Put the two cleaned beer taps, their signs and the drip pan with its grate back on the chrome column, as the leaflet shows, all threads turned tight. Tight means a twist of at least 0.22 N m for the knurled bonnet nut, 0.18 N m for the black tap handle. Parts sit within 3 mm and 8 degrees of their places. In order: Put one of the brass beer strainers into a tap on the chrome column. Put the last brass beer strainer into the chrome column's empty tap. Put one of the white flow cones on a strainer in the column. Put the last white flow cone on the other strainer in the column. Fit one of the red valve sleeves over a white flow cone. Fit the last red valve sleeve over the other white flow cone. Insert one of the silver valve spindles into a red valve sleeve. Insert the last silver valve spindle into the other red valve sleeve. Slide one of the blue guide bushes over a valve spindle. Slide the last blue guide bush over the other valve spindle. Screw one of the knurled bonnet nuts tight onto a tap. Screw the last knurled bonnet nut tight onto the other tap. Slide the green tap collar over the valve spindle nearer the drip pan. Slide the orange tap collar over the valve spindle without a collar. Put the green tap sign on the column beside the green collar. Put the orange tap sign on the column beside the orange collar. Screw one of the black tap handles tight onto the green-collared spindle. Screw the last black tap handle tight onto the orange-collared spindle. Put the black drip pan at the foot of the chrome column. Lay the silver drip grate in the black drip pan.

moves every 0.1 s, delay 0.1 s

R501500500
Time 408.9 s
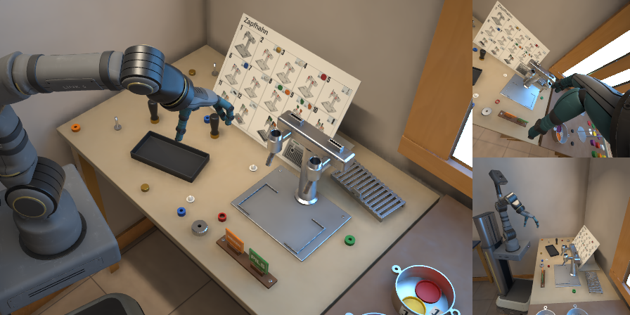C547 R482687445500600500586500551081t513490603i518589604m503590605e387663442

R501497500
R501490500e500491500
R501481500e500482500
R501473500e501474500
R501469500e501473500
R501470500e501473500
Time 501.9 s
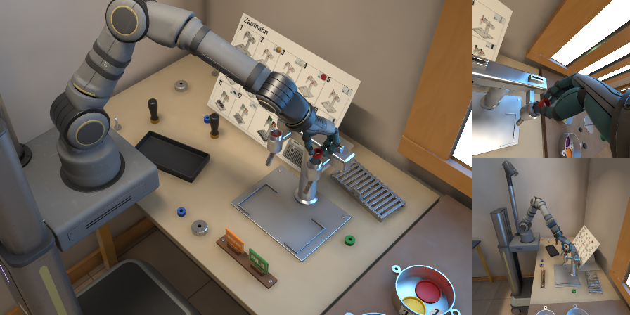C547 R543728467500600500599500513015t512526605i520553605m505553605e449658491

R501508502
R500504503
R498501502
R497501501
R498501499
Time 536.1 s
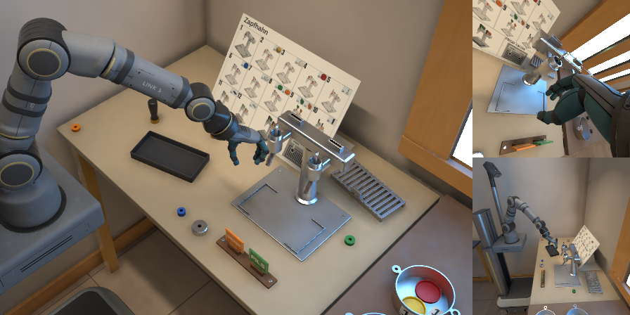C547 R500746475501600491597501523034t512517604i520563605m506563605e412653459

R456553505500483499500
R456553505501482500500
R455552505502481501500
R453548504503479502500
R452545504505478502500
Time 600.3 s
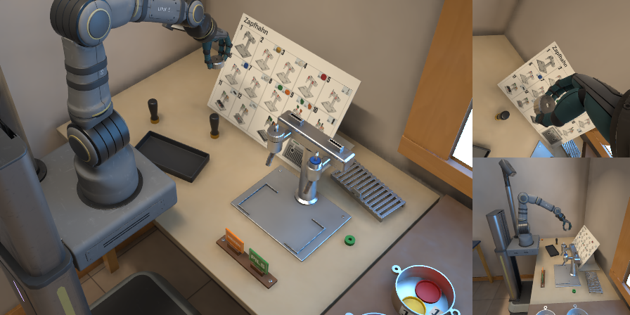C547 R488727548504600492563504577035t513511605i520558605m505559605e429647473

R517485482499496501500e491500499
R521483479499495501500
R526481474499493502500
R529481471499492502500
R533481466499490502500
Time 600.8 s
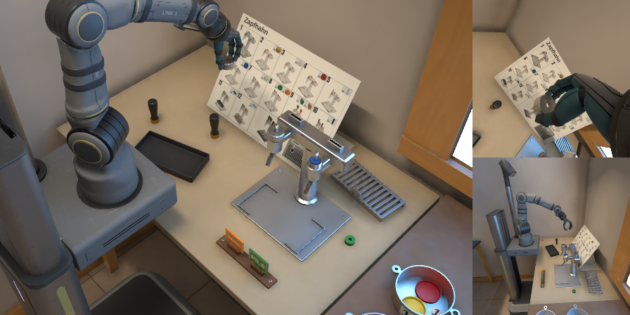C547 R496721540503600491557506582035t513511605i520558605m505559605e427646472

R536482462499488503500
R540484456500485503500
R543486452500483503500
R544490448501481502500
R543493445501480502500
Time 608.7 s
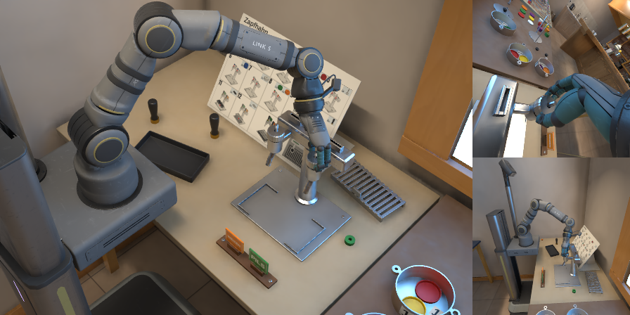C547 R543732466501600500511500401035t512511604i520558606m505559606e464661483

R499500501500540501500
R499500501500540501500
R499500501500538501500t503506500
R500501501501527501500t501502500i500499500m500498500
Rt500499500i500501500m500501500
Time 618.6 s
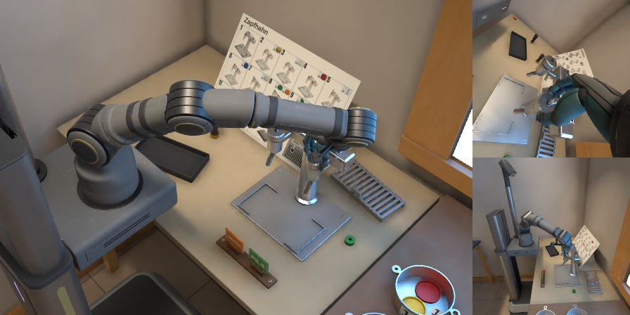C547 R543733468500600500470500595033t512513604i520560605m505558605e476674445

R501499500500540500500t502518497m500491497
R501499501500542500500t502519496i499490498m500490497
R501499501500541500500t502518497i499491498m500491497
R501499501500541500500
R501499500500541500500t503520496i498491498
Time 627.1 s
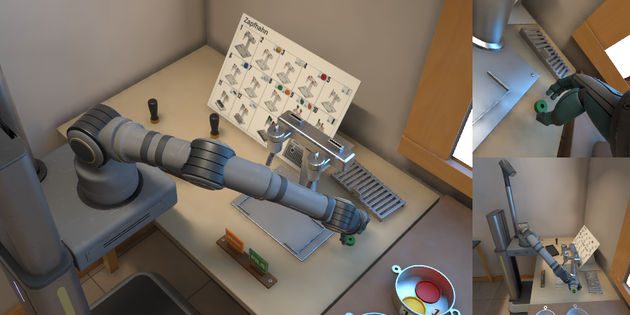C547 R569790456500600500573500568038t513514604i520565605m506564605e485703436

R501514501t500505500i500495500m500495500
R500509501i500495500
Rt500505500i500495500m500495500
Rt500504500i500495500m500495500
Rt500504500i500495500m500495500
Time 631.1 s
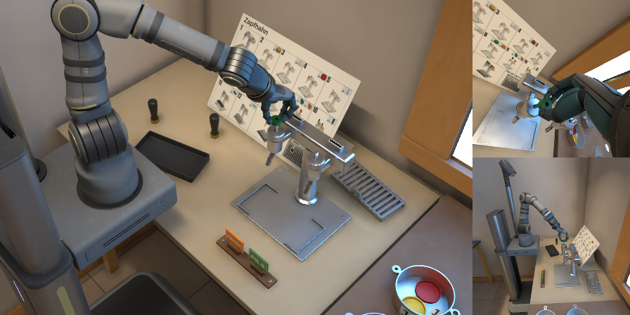C547 R521722489500600500591500542020t513522605i520554606m506554605e426648481

hold
hold
R501500500500500499500
R502501500
R503503500
R502505500
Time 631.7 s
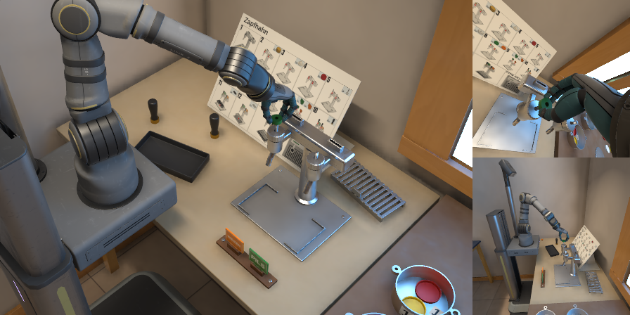C547 R522722489501600500591500542020t513522605i520554606m506554605e426648481

R502505500
R501506500
R501506500
R501507500
R501506500
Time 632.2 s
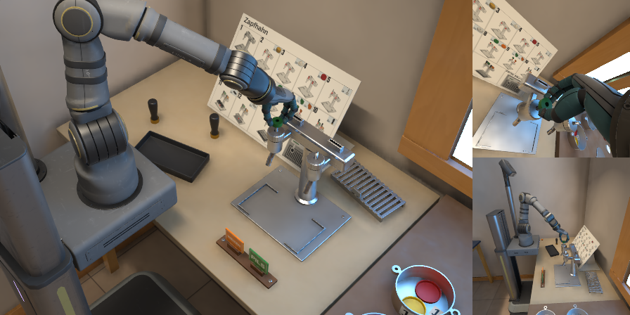C547 R522724489501600500591499542020t513522605i520554606m506554605e427648479

R500506501
R500506500
R500507500
R501507500
R501506500
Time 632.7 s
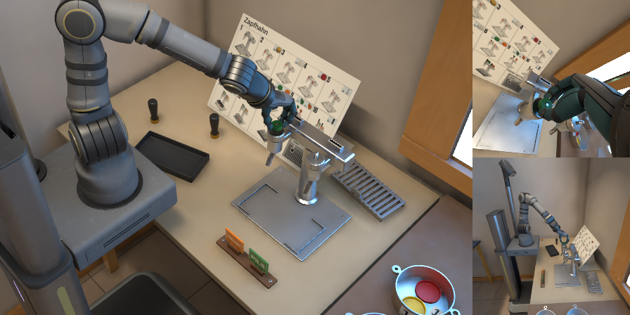C547 R522727489501600500591499542020t513522605i520554606m506554605e429647477

R501505500
hold
hold
hold
Rt500505499i500497499m500498499
Rt500502500i500499500m500499500
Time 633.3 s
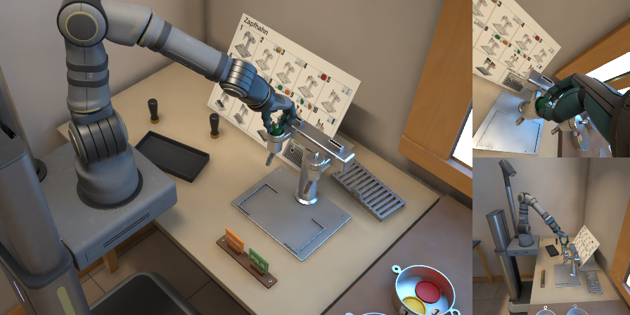C547 R522729489501600500591499542020t513522605i520554606m506554605e429647476

Rt500499500i500501500m500501500
Rt500499500i500502500m500501500
Rt500498500i500502500m500502500
Rt500498500i500503500m500503500
Rt500495500i500507500m500506500
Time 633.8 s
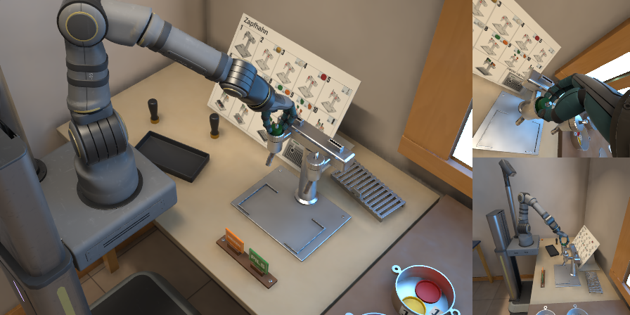C547 R522729489501600500591499542024t513520605i520556606m506556605e429647476

Rt500497500i500506500
Rm500504500
Ri500501500
R501498500i500501500m500502500
R500488501t500497500i500503500m500503500
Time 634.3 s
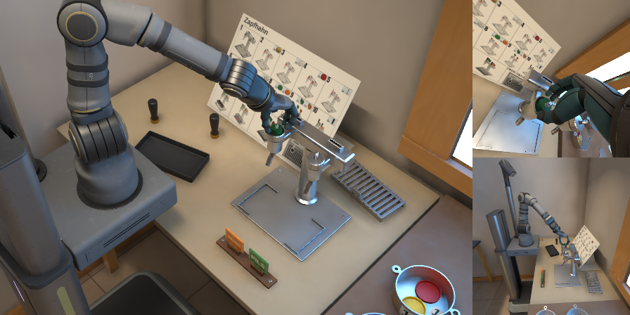C547 R522729489501600500591499542033t513516605i520562606m506562605e429647476

R498479504500498501500e489503517
R489484519501492502500e487503516
R479498534501485503500e490502508
R471515546502480504500e494500499
R467524550502478504500e499499493
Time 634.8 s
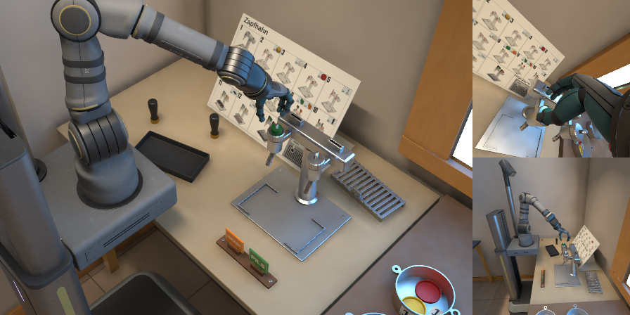C547 R516725498498600501584501554038t512514605i520565606m506564605e425648481

R465528550502478504500
R463530550502479504500
R461530549502480504500
R459530547501481504500
R457528545501482504500
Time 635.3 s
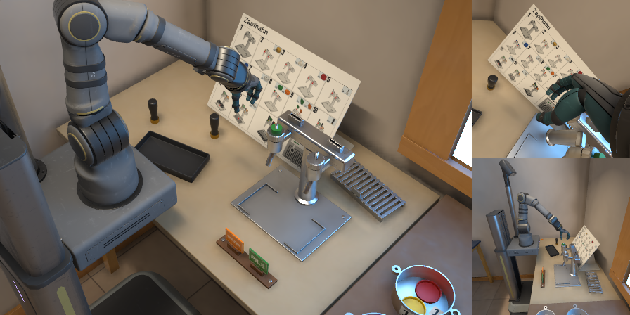C547 R500738520492600501563504577038t512514605i520565606m506564605e429647474

R456526544501484503500
R454524542502485503500
R451524541502486503500
R448524538501487503500
R445524536501488502500
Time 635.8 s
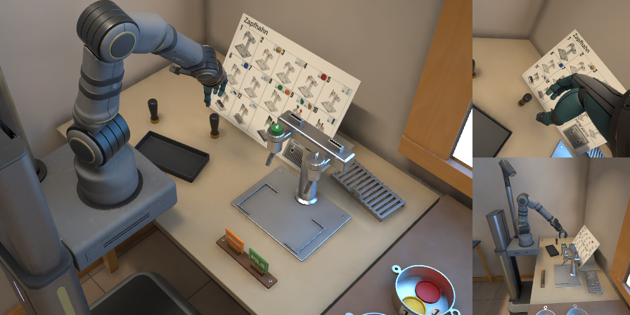C547 R479749538487599501544505590038t512514605i520565606m506564605e444649466

R443522533501488501500
R442521530501488501500
R440520526501489500500
R439519524501489500500
R437519520501490499500
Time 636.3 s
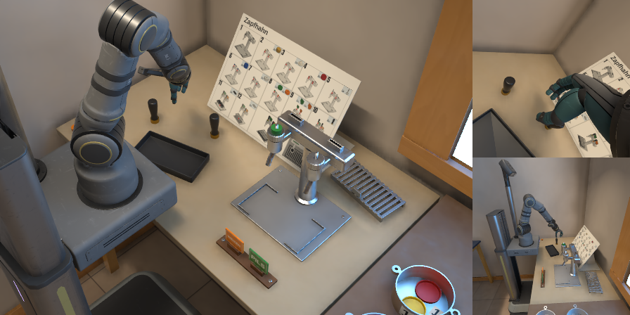C547 R454758551487599499528504596038t512514605i520565606m506564605e449651475

R436519517500490499500
R435520513500491498500
R434520510500491498500
R433520506501492497500
R433520503501492497500e491516538
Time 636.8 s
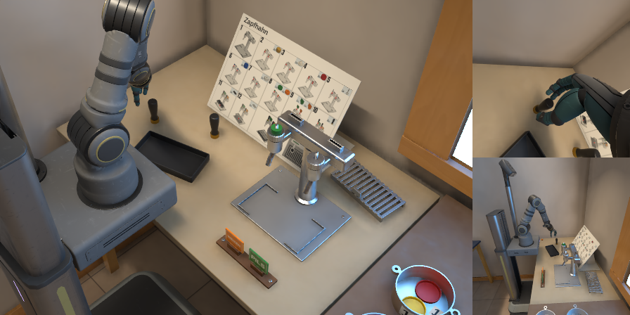C547 R426767557490599498515504599038t512514605i520565606m506564605e446655491

R433520500501493496500e489519540
R433521498501493496500
R434522497502494496500
R435523495502494496500
R438525495502495496500
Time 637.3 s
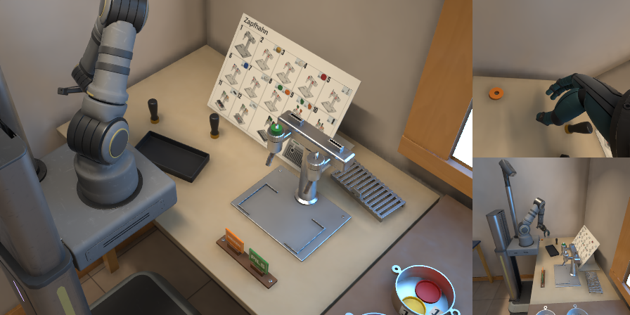C547 R398777557496600499506501600038t512514605i520565606m506564605e439665509

R443527494501496496500
R460530495501497497500
R478529497
R494521499
hold
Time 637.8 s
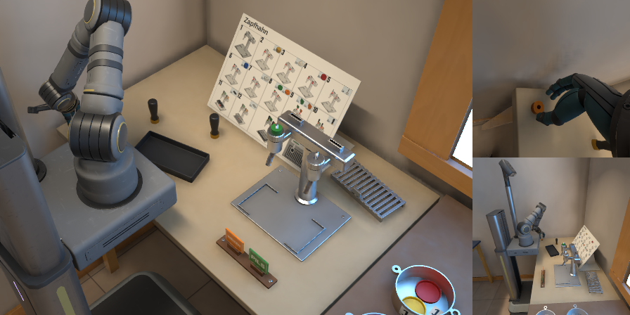C547 R382789556501600500502500600038t512514605i520565606m506564605e429678521

hold
hold
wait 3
R501498500
hold
hold
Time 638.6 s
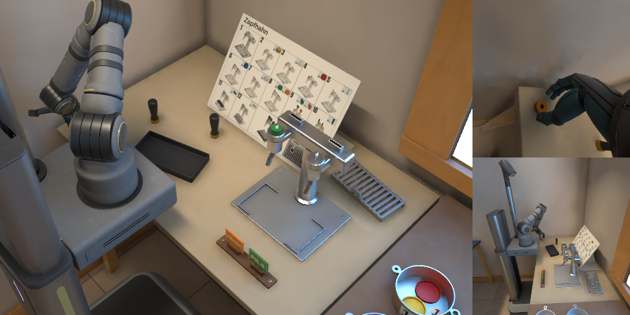C547 R382789556500600500501500600038t512514605i520565606m506564605e429678521

hold
R501508499
R501514499t500504500i500496500m500497500
R501514499t500507500i500494500m500494500
R501507500i500493500
Rt500506500i500493500m500494500
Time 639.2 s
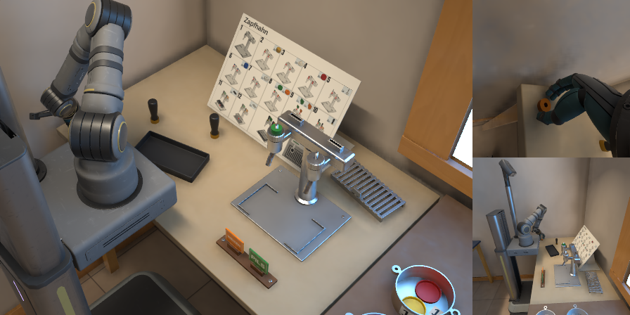C547 R382793556500600500501500600030t513518605i520561606m506561606e428682523

Rt500505500i500493500m500494500
Rt500505500i500493500m500494500
Rt500500499i500493500m500494500
Rt500504499i499497499m499498499
Rt501508498m499498498
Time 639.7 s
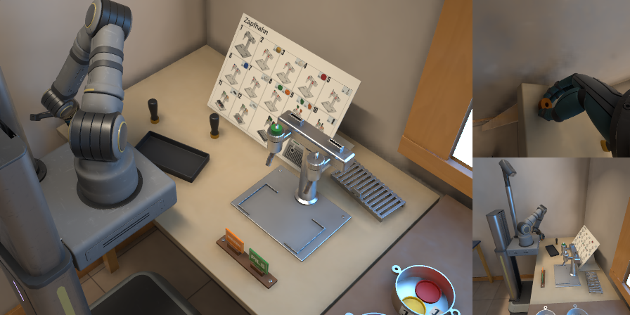C547 R382793556500600500501500600020t512520605i521553606m506554606e428682523

hold
Rt501506499m500499499
hold
Rt500504499
hold
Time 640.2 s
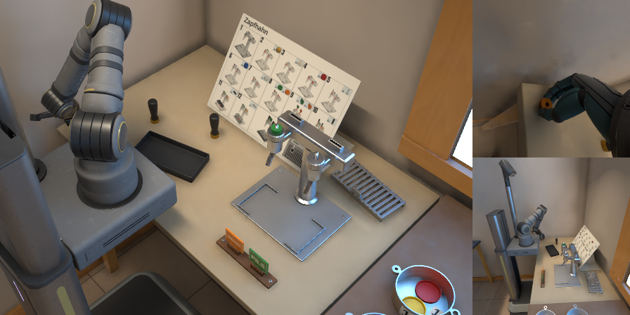C547 R382793556500600500501500600020t513522605i520554606m505555605e428682523

R502498500
R508488500
R517476500499500500500e515477486
R534467499498500500500
R548465498497500500500
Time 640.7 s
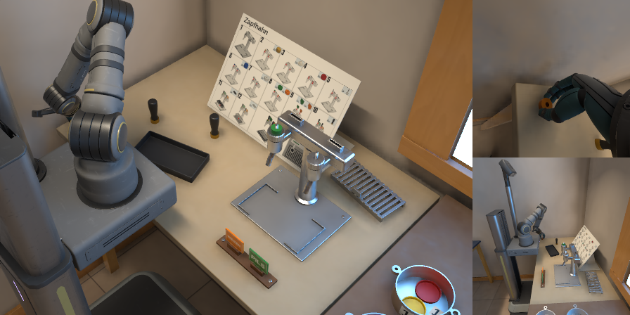C547 R386787556500600499501501600020t513522604i520554606m505555605e432675519

R559467498497500500500
R563469497497500500500
R564471496497500500500t499505499i500497499
R565472495496500499500t499506499
R564473495496501499500
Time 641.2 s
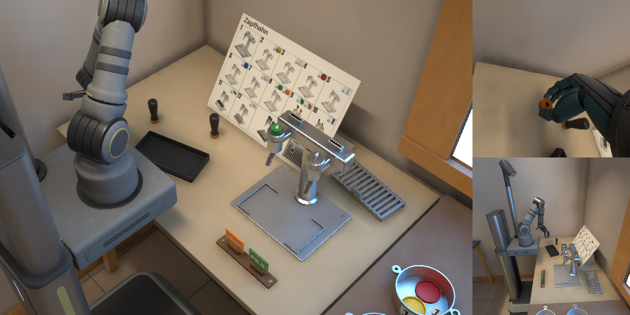C547 R412774554500600495501505600020t512522604i520554605m505555605e442658500

R564473494496501499500m500497499
R564472493497502500500
R564471491497502499500
R563470489497504499500
R561469487497504499500
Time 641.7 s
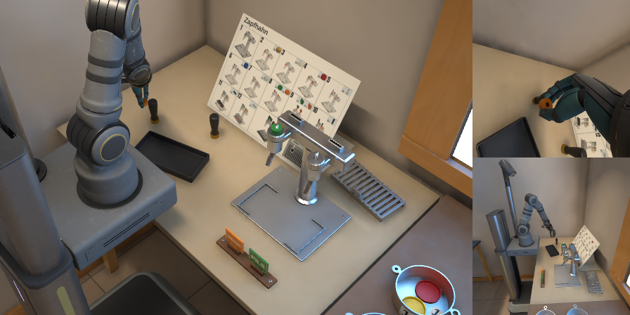C547 R440762550501599490504510599020t512522605i520553605m505555605e439650482

R560468484498505499500
R559467482498506499500
R557465478499508499500
R554464475499509499500t501506498
R552463472499510498500
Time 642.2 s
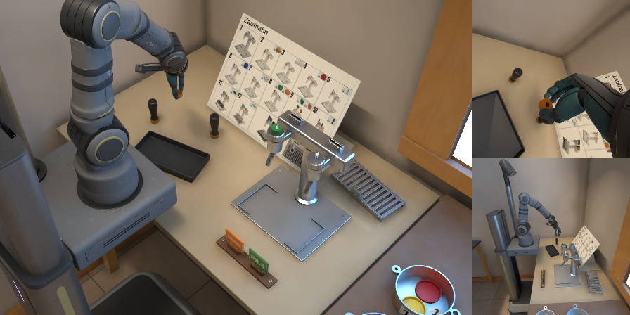C547 R464747542501599488514512598020t512522604i520553605m505555605e431647472

R550463469499512498500
R549464467499513498500
R548464464500514499500
R548466462500514499500
R547467461501515499500
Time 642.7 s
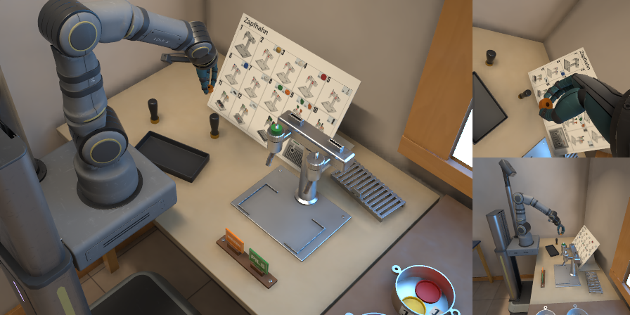C547 R485731527501599488532512594019t512523604i520554605m505555605e424646466

R547469459501515499500
R547471458501516499500
R548474456501516500500
R548477454502517500500t501505499i499497499
R548481453502518499500
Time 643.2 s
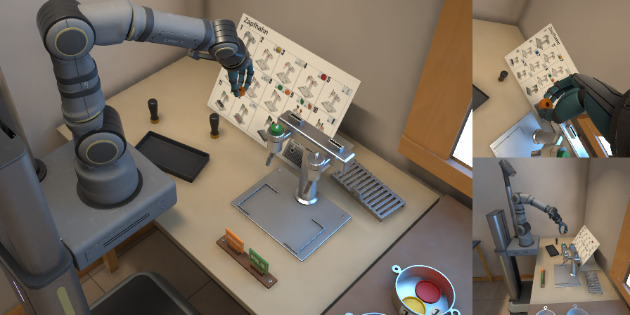C547 R505719509498599490553509584019t512523604i520554605m505555605e424646465

R548483451503519499500
R548487451503520499500
R548490450503520499500m500498499
R548495449503520498500
R547499449503520498500t501504500
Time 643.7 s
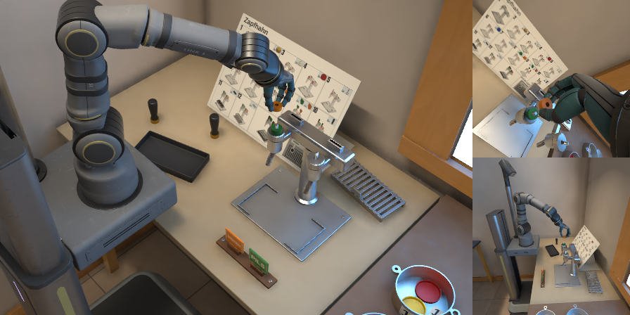C547 R525714488497600495575505566020t512522604i520554605m505555605e433646465

R546505449503521497500t501505499
R544510451503520497500t501506499
R534518461502516498500
R523523474501511499500t500506499
R511519488
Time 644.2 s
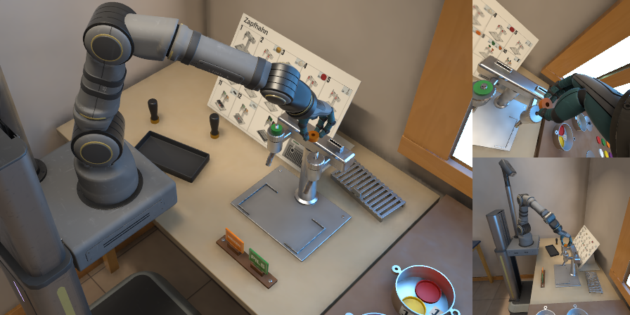C547 R541719469499600500590501544020t513522604i520554605m505555605e445649464

R504511495500502499500t500504500m500498500
R501503499t500504499
hold
Rt500505499i500498500
hold
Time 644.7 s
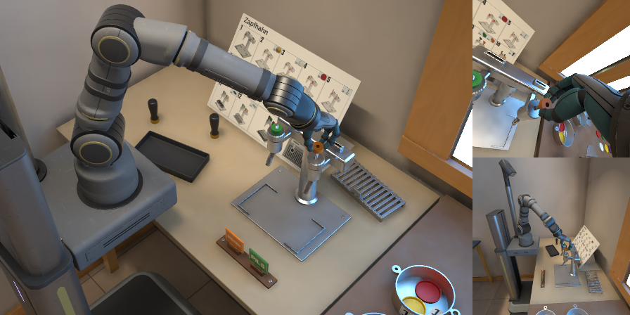C547 R542721467500600500591500542020t512522604i520554605m505555605e447649464

hold
R500500501
R500501502
hold
hold
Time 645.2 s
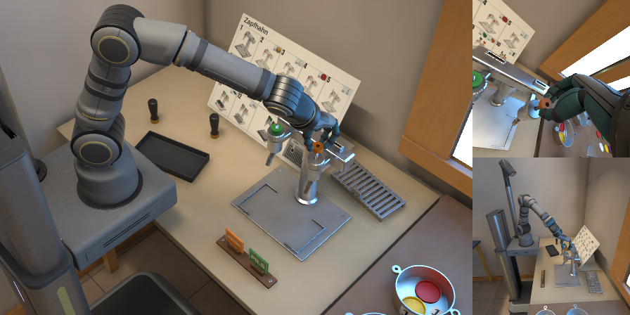C547 R542722468500600500591500542020t512522605i520554606m505555605e447649464

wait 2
R501500500
R502502500
R502504501
R501505501
R500506501
R500506500
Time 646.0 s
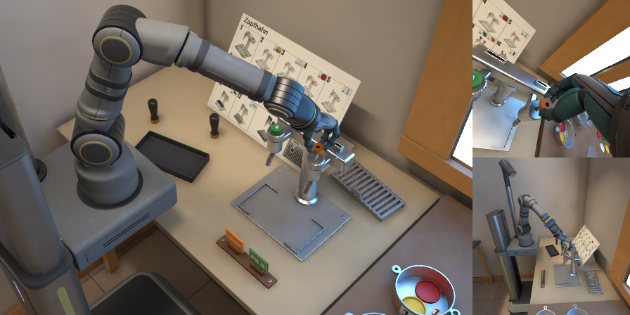C547 R543723468500600500591500542020t512522605i520554606m505555605e447649464

R501506500
R501506500
R501507500
R500507500
R500507500
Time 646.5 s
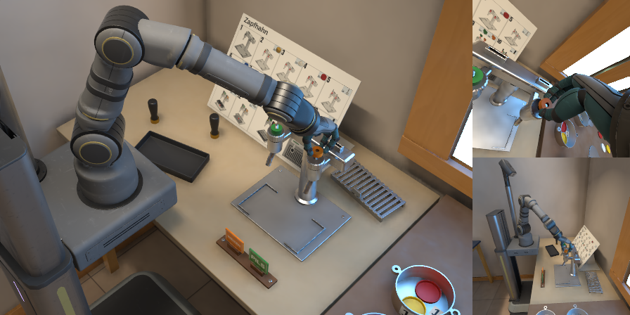C547 R543726468500600500591500542020t512522605i520554606m505555605e448650464

R500506501
R501506501
R501505500
R501504500
hold
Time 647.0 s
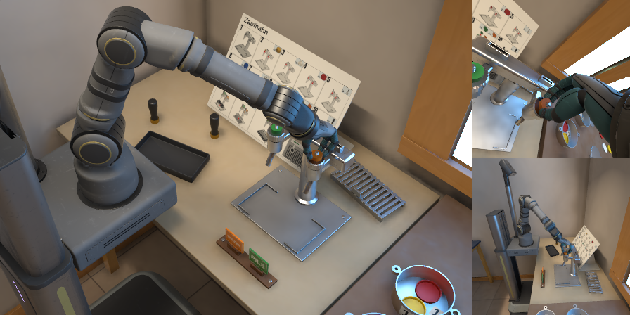C547 R543729468500600500591500542020t512522605i520553606m505555605e449650464

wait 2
Rt500503499
Rt500501500i500499500m500499500
Rt500499500i500501500m500501500
Rt500499500i500502500m500502500
Rt500498500i500503500m500503500
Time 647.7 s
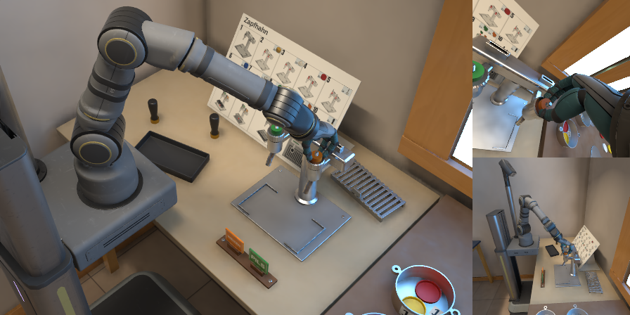C547 R543729468500600500591500542022t512521605i520554606m505556606e449650464

Rt500498500i500503500m500503500
Rt500495500i500507500m500505500
Rt501497500
hold
hold
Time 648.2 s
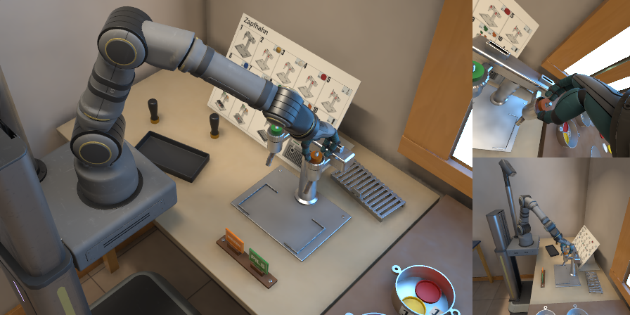C547 R543729468500600500591500542033t513517605i520562606m505562606e449650464

R500498500t500505500i500495500m500496500
R500488500t500507500i500493500m500494500
R499478497500499500500
R493480482500496501500t500502500i499498500m500499500
R487493465500493501500t500505499i499496499m500497499
R481511452500491502500t500502500i500498500m500497500
